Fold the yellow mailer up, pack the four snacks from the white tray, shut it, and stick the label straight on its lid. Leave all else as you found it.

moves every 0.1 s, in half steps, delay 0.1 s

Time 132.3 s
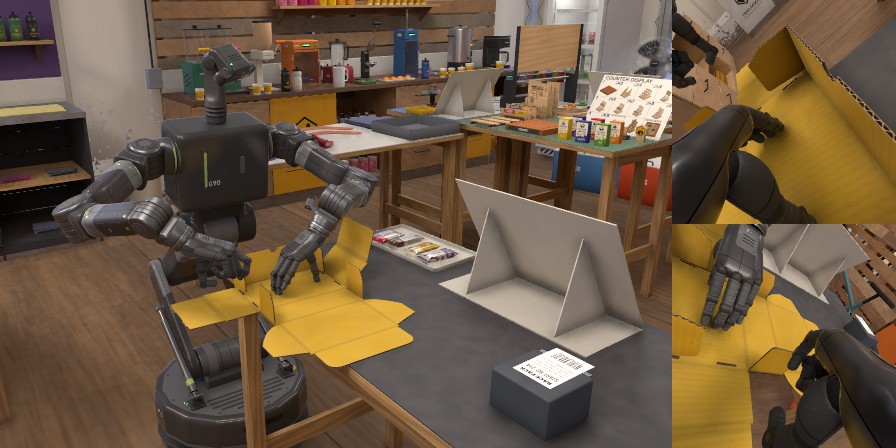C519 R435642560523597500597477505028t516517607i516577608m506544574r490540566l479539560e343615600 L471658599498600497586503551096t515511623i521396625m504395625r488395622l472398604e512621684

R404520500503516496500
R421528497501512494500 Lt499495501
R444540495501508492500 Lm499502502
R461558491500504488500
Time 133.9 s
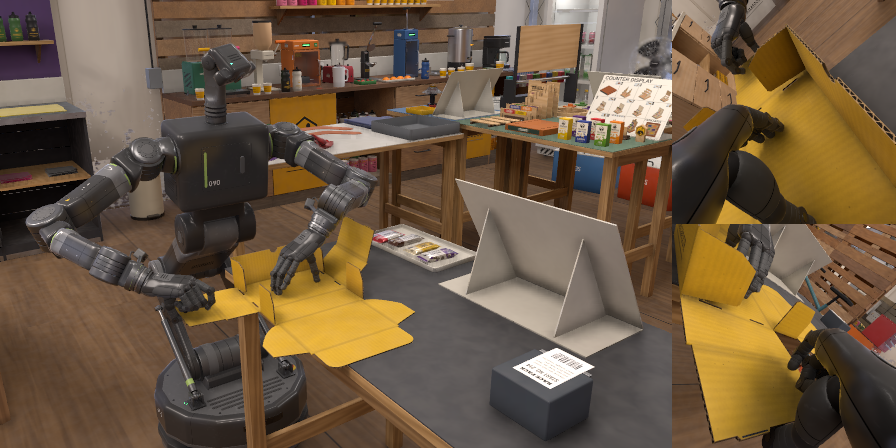C519 R419659562545589497589455494028t516517607i516577608m506544574r490540566l479539560e319625614 L471658599498600497586503552096t515511623i521396625m504396625r488395622l472398604e512621684

R515426507501500496500t500500499
R522428512
R530432516e507472485
R539436522499500504500t499500500
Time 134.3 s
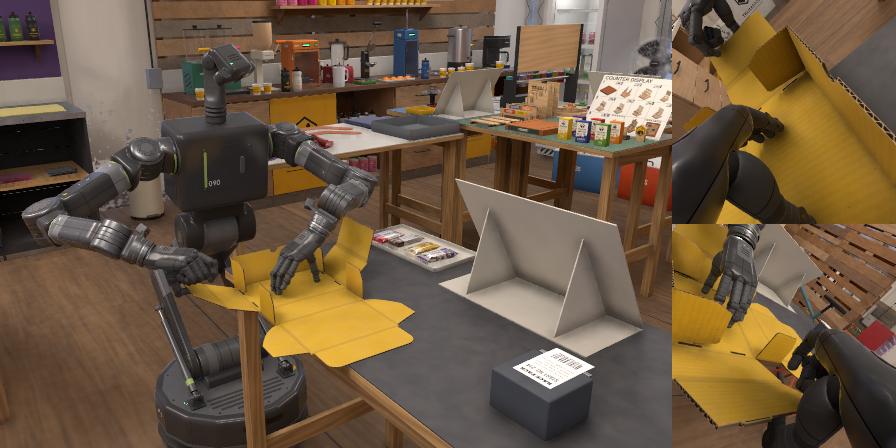C519 R422644565547588497588453494028t517517607i516577608m506544574r490540566l479539560e318620613 L471658599498600497586503552096t515511623i521396625m504396625r488395622l472398604e512621684

R545440523501500506500t499500500 Lm500501502
R552448528501500506500
R555456531500500508500
R558468537501500515500t500501499
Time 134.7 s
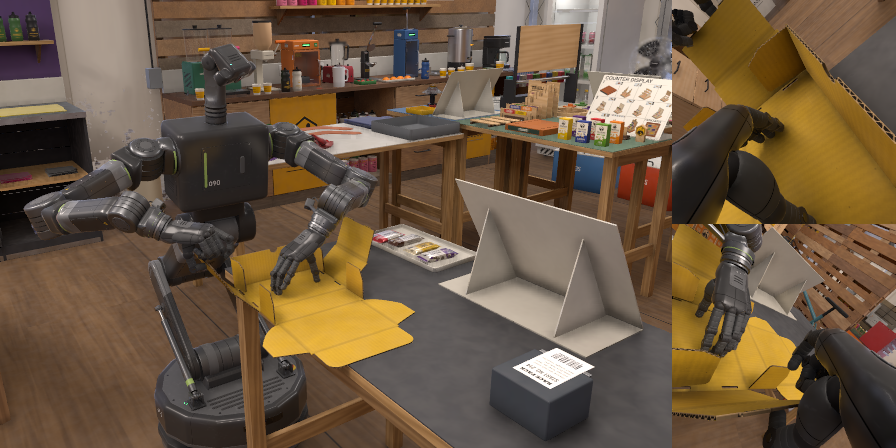C519 R431632570543590497590457494028t516517607i516577608m506544574r490540566l479539560e322615609 L471658599498600497586503552096t515511623i521396625m504396625r488395622l472398604e512621684

R561478544503500519500
R562490546502500521500
R562498546501500518500
R564508547502500513500e555490480
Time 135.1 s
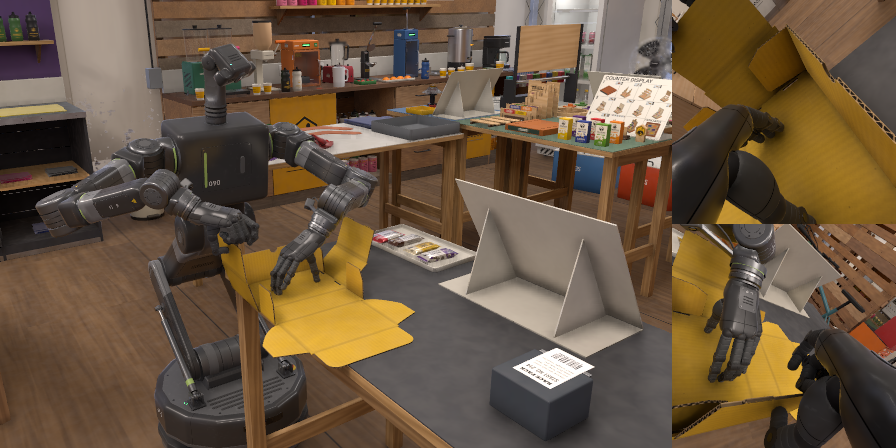C519 R443628579531595497595468494028t514518606i516577608m506544574r490540566l479539560e333612603 L471658599498600497586503552096t515511623i521396625m504396625r488395622l472398604e512621684

R563520544t503500500m500499500e547498487
R558534539501500496500
R553546534501500486500t507500500m500498499
R543562529501500482500t508500500m500497497
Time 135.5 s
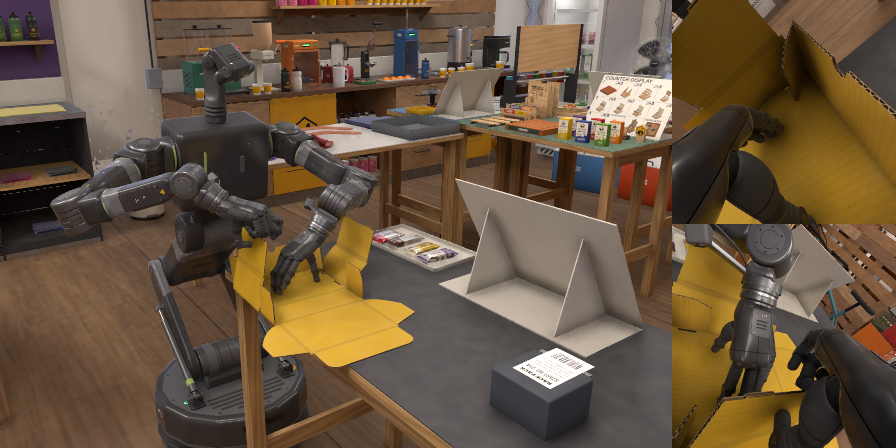C519 R455629587530595496595469495029t511517606i516577608m506546577r490540566l479539560e343610600 L471658599498600497586503552096t515511623i521396625m504395625r488395622l472398604e511621684

R533568520503502482500t510501500m500495496 Lt501495501m500501501
R519536508504502491500
R501474494502502500500t503499500i499499499m500500499
R485442483502502511500t501501500i499499499
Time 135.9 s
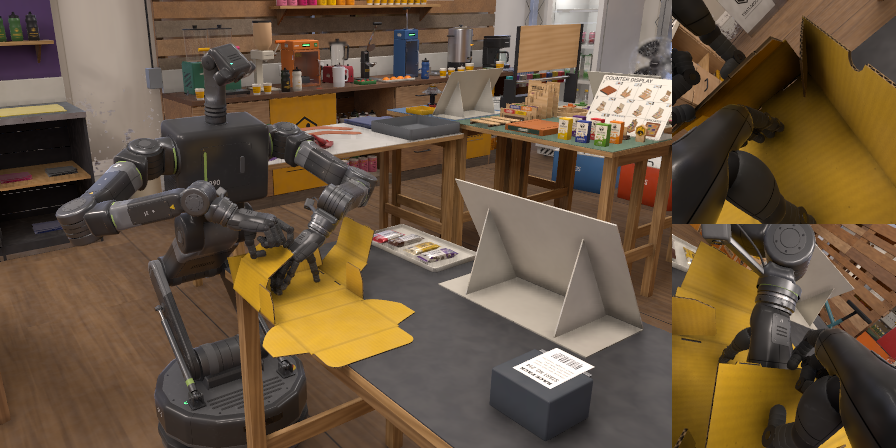C519 R460635591537593497593463495026t518518606i517577608m506542574r490540566l479539560e345617601 L471658599498600497586503552096t515511623i521396625m504395625r488395622l472398604e512621683

R464430473503502517500t498499500m500501501
R444436463503500517500t497499500
R431452454501500515500 Lm500502502
R426464451500500512500
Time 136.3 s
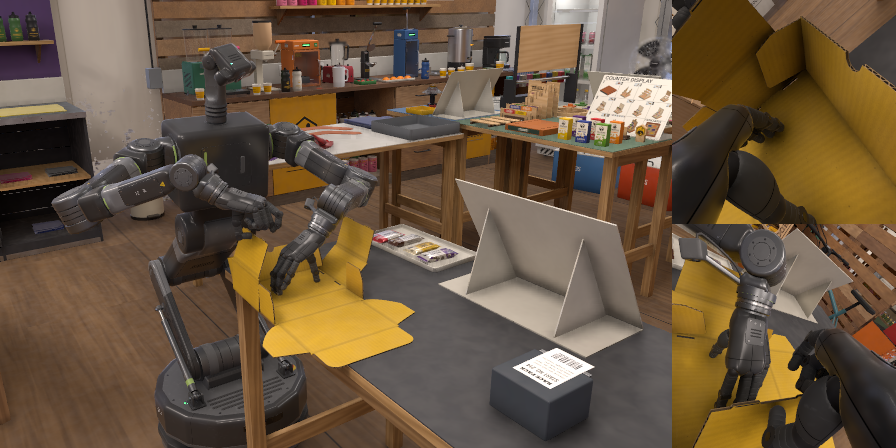C519 R452622585527596498596473494027t516518606i516576608m506543574r490540566l479539560e344609599 L471658599499600497586503552096t515511623i521396625m504395625r488395622l472398604e511621683

R429472454500500510500e464474505 Lm500502503
R453484471500500508500
R484496489501500504500
hold
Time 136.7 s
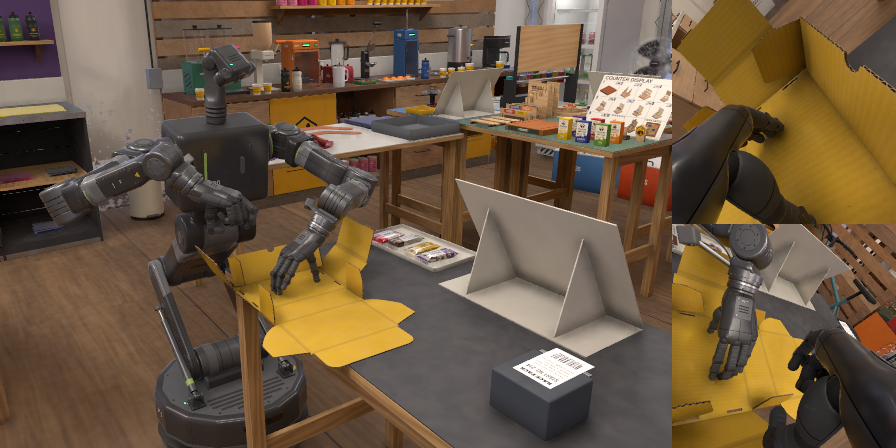C519 R439618578521598498598479494028t516517606i516576608m506543575r490540566l479539560e338604600 L471658599498600497586503552096t515511623i521396625m504395625r488395622l472398604e512621683

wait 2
R500500498t500500501i500501502
Rt501495508i500507510m500501511r500499505l501499501
Rt503486515i502518516m499509531r499501525l502497513
Rt499477515i503523513m498537546r498527550l499509538 Lm499502502
